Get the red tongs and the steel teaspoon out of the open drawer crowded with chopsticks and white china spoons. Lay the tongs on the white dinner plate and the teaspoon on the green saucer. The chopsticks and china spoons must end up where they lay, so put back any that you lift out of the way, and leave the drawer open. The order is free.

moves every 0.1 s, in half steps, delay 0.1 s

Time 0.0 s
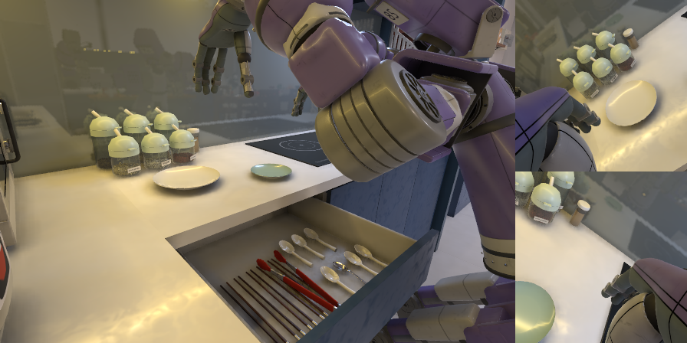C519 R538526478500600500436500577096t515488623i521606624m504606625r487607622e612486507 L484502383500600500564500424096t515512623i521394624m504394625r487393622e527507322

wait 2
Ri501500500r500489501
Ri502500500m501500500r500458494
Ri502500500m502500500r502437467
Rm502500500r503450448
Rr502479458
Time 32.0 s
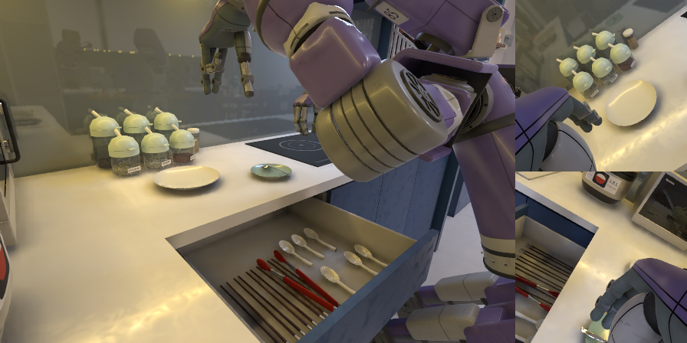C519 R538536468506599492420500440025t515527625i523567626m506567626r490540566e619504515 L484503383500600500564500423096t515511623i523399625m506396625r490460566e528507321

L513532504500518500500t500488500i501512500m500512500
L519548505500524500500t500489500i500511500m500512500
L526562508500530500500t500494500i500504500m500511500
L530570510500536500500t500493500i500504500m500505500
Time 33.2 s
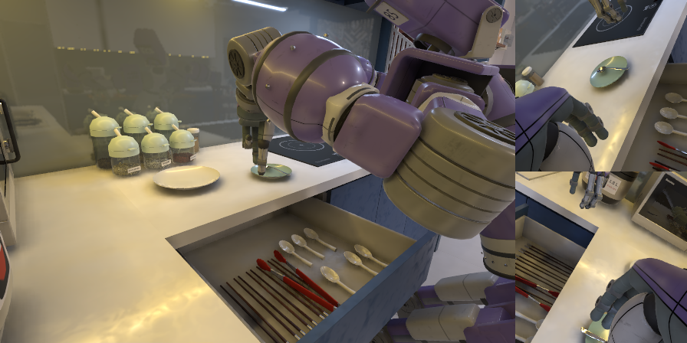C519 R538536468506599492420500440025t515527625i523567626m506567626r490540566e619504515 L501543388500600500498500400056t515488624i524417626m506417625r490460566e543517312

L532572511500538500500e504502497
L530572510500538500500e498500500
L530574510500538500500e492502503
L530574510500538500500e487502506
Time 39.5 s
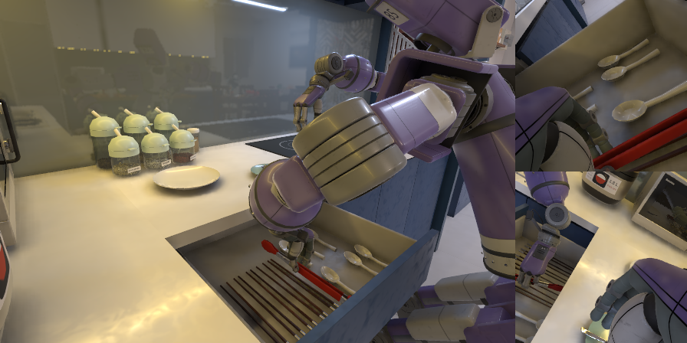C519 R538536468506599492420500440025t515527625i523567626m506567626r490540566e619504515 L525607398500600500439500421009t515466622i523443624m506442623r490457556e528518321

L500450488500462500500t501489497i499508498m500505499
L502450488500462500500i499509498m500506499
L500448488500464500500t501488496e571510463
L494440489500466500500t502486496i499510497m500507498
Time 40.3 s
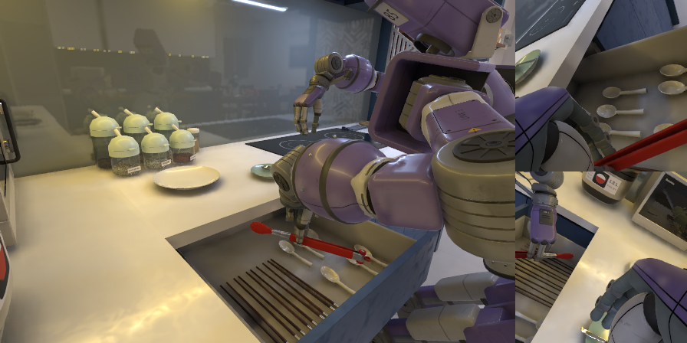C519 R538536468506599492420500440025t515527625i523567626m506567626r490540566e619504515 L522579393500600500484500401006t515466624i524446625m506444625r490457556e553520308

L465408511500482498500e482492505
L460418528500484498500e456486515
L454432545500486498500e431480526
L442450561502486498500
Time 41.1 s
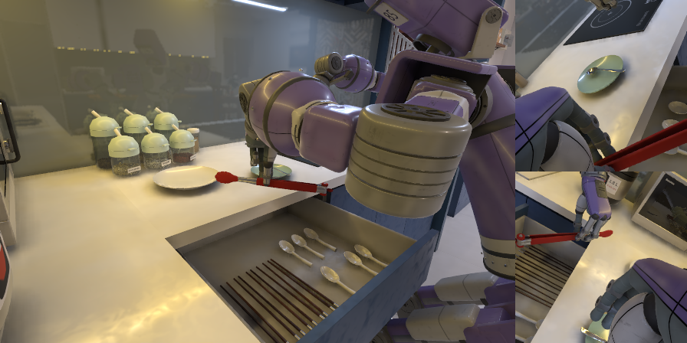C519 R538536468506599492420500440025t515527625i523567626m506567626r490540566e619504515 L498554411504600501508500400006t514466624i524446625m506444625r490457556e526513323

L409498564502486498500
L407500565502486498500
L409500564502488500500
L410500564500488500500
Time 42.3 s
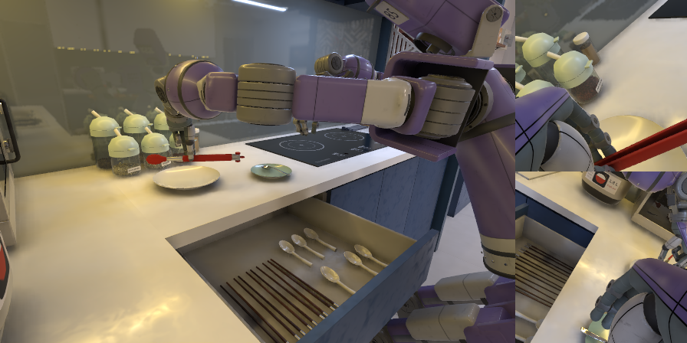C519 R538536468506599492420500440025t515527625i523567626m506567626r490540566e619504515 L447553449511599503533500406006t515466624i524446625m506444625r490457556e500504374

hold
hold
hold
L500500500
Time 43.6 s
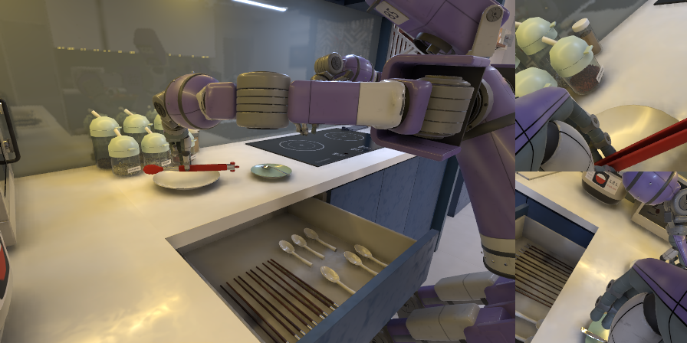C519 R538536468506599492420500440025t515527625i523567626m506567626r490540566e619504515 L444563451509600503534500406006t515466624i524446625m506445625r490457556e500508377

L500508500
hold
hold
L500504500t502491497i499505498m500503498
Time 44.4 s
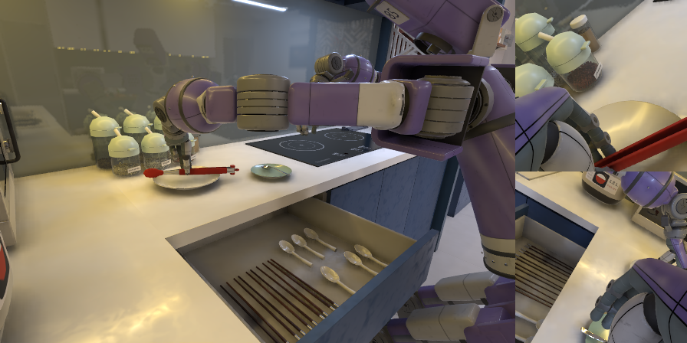C519 R538536468506599492420500440025t515527625i523567626m506567626r490540566e619504515 L444564452508600503534500406011t515470624i524444625m506443626r490457556e500508377

Lt501501499i500498499m500498499
Lt501506500i500489500m500491500r500501504
Lt501512500i500483500m499484499r500501505
Lt501518499i500477499m499479498r500501505
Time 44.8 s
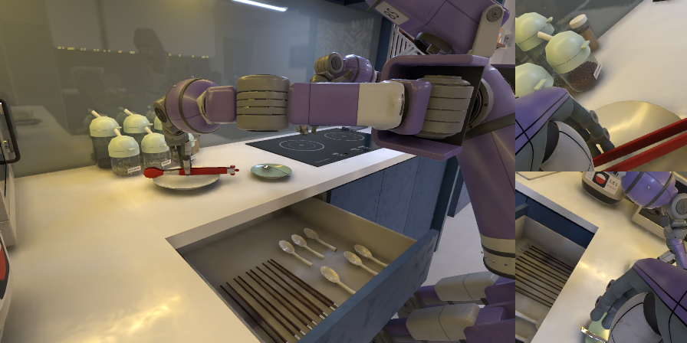C519 R538536468506599492420500440025t515527625i523567626m506567626r490540566e619504515 L444565452508600503534500406027t515476624i525435625m507433626r490458558e500508377

Lt501522498i499480499m499477497r500501505
Lt501518498i499490500m499483497r500501505
Lt500503501i499498501m500497501r500501504
L500496500t499493501m501506502
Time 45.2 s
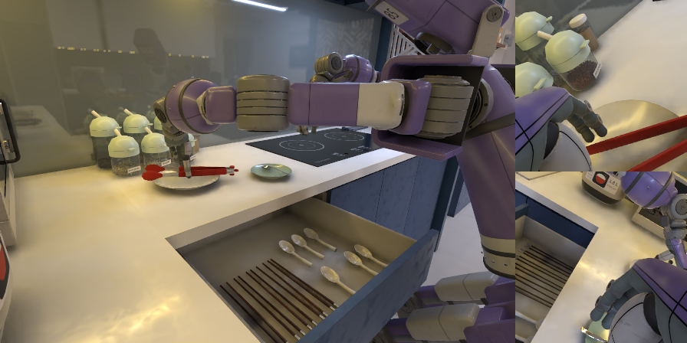C519 R538536468506599492420500440025t515527625i523567626m506567626r490540566e619504515 L444565451509600503534500406075t516500623i524414625m505407623r490459564e500509377

L500488500m501508502
L502478500t500495500i500501500
L508466497
L515454492
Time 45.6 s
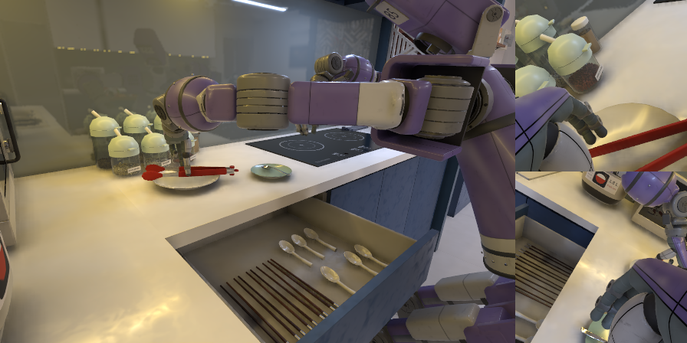C519 R538536468506599492420500440025t515527625i523567626m506567626r490540566e619504515 L445561451508600503534500406061t515491624i523415625m506415625r490460566e500506376

L524442486
L537438480
L549436474
L556438469
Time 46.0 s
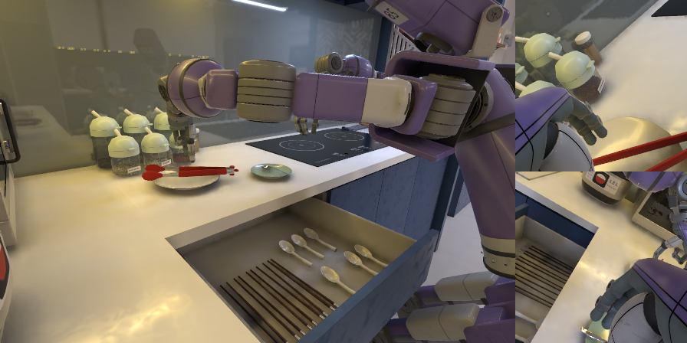C519 R538536468506599492420500440025t515527625i523567626m506567626r490540566e619504515 L451549448508600503534500406061t515491624i523416625m506416625r490460566e501501365

L562440466
L560446469
L551454474
L537466480
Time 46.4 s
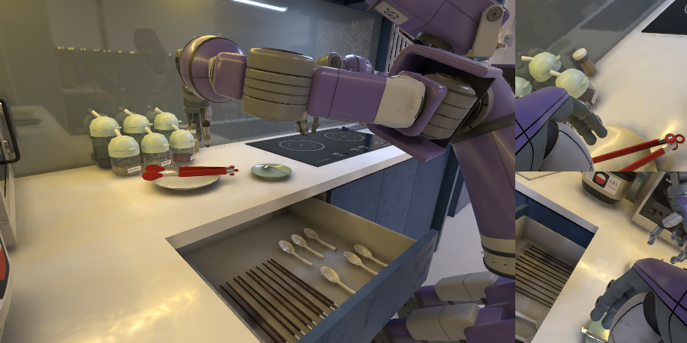C519 R538536468506599492420500440025t515527625i523567626m506567626r490540566e619504515 L464537441508600503534500406061t515491624i523416625m506416625r490460566e505499353

L525478488
L515488494
L506494497
hold
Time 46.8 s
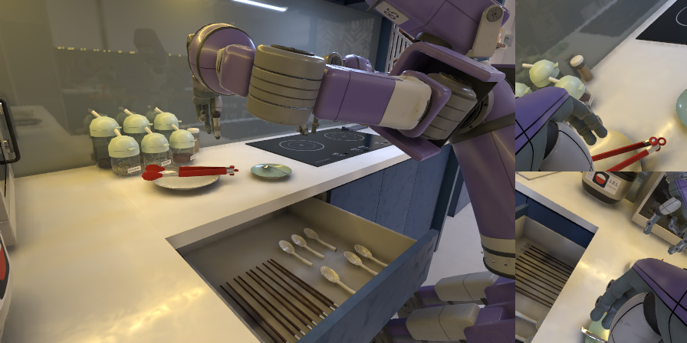C519 R538536468506599492420500440025t515527625i523567626m506567626r490540566e619504515 L469532439508600503534500406061t515491624i523416625m506416625r490460566e506499351

hold
hold
hold
hold
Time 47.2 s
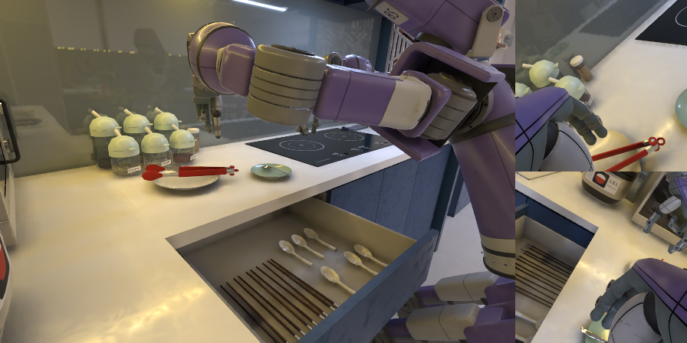C519 R538536468506599492420500440025t515527625i523567626m506567626r490540566e619504515 L468532439508600503534500406061t515491624i523416625m506416625r490460566e506499351

hold
hold
hold
hold
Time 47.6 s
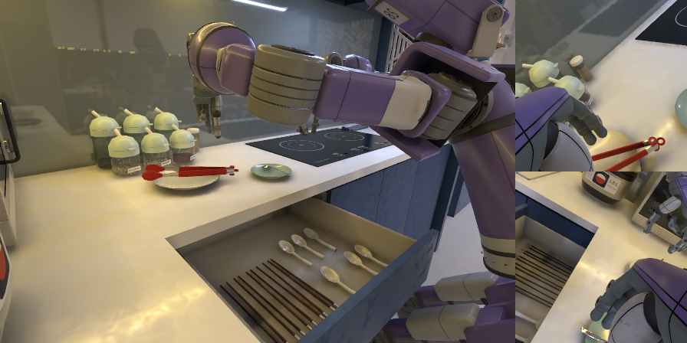C519 R538536468506599492420500440025t515527625i523567626m506567626r490540566e619504515 L468532439508600503534500406061t515491624i523416625m506416625r490460566e506499351

done
